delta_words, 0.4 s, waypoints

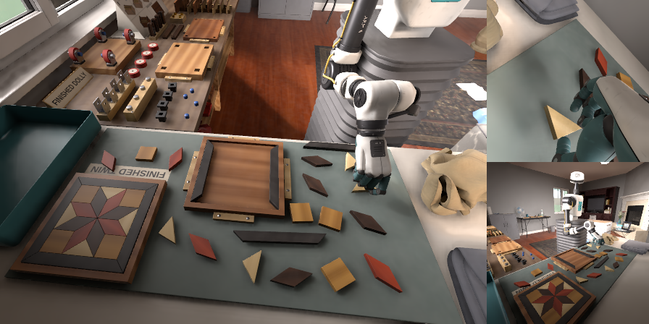R 329 507 349, 0 100 0, 8 0 -100, 22, tips 16 21 106, 17 73 107, 7 43 74, -10 40 66, -22 39 59. Base. Camera 538, 1 77 64, 100 -1 0

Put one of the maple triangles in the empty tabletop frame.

R right 1 near 1 tipaway 0 close 1t500500500i499500500m500500500r500500500l500500500 B500501500
